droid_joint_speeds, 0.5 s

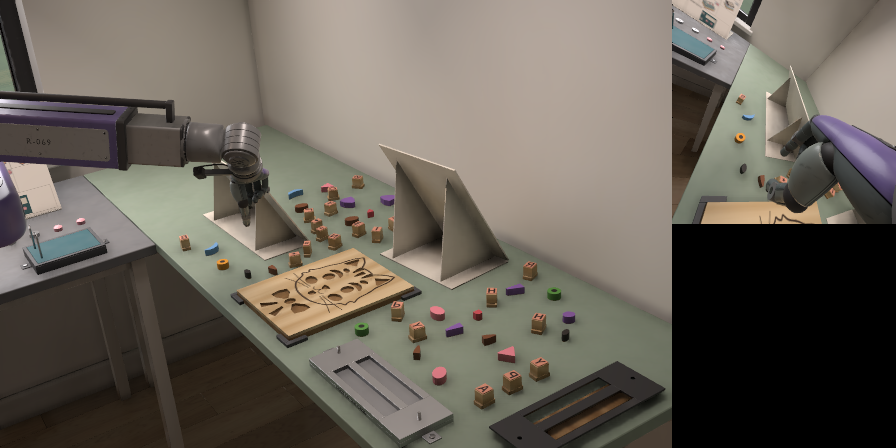R joints 29 82 82 41 -90 -102, 564 -148 170, 2 7 -100, 35 93 7, 19, tips 15 21 122, 15 73 123, 6 37 87, -9 32 78, -18 32 70. Torso joints 702. Base. Camera 61 -1724 883, 37 83 -42, 89 -44 -9

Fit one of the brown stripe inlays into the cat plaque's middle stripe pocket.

[-0.02, -0.11, 0.040, -0.21, -0.30, -0.56, 0.79, 0.000, 0.000, 0.000, 0.000, 0.000, 0.000, 0.000, 0.000, 0.000, 0.000, 0.000, 0.000, 0.000, 0.000, 0.000, 0.000, 0.000, 0.000, 0.000]
